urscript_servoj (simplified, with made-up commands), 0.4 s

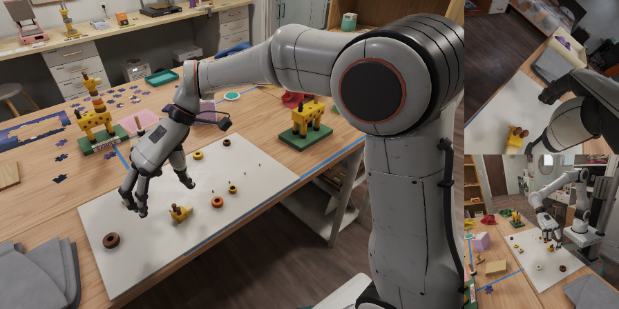R joints -8 14 99 19 86 -131, 534 225 100, 1 8 -100, -14 99 8, 118, tips 21 -3 177, 33 134 180, 9 138 178, -14 57 94, -30 56 84. Torso joints 286. Base. Camera 36 286 586, 69 -36 -63, -50 -86 -7
servoj([-0.1455, 0.2394, 1.7231, 0.3351, 1.5021, -2.2878])
rq_move(34)
set_thumb([0.021, -0.003, 0.177])
set_index([0.033, 0.134, 0.180])
set_middle([0.009, 0.138, 0.178])
set_ring([-0.014, 0.057, 0.094])
set_little([-0.030, 0.056, 0.084])
set_torso([0.286])
set_base([0.000, 0.000, 0.0000])

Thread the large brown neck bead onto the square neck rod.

servoj([-0.2569, 0.1860, 1.7899, 0.4622, 1.2008, -1.9201])
rq_move(75)
set_thumb([0.021, 0.006, 0.177])
set_index([0.034, 0.123, 0.178])
set_middle([0.009, 0.119, 0.178])
set_little([-0.030, 0.055, 0.085])
